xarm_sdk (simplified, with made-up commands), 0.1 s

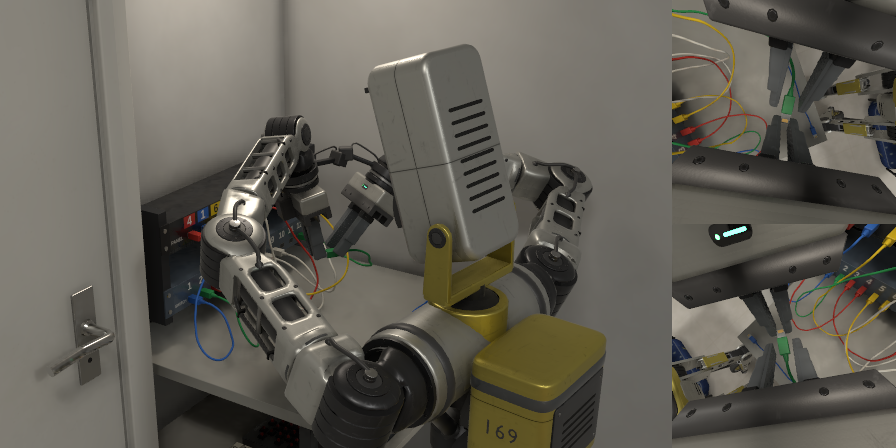R 402 -181 208, 30 56 -77, 88 -47 0, 25. L 419 -147 207, -11 -21 -97, -88 47 0, 10. Base. Camera -525 983 832, 58 -73 -37, -78 -63 0
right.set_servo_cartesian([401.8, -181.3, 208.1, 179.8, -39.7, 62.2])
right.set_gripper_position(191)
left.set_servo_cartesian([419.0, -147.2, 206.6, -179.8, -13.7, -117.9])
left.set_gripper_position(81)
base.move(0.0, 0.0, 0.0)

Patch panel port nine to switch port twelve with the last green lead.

right.set_servo_cartesian([402.7, -179.2, 205.5, 179.8, -39.7, 62.2])
right.set_gripper_position(0)
left.set_servo_cartesian([419.0, -147.1, 206.6, -179.8, -13.7, -118.0])
left.set_gripper_position(3)
